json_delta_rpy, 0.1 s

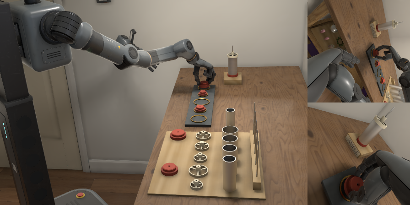R 766 -193 52, 0 -2 -100, 96 -26 0, 35, tips 17 19 123, 26 69 124, 6 73 125, -14 43 56. L 632 95 137, -33 -94 3, -68 26 68, 96, tips 17 13 122, 29 -106 123, 6 -107 125, -18 -107 121. Base. Camera -512 -1656 821, 50 76 -41, 81 -58 -8

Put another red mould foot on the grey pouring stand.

{"right": {"position": {"x": -0.2, "y": 0.1, "z": -2.8}, "grip": 0.22}}
